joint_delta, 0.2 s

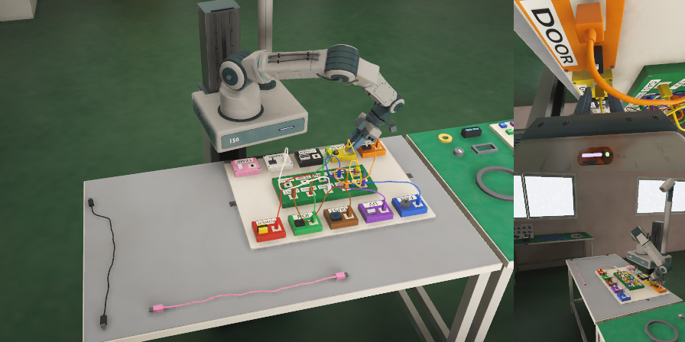R joints -35 68 46 96 132 -81 22, 256 352 51, -9 -61 -79, 99 -14 0, 29. Torso joints 590. Base. Camera 1667 -584 1241, -73 29 -62, 37 93 0

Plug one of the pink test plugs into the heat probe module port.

R496492507485510482492500 B500500500
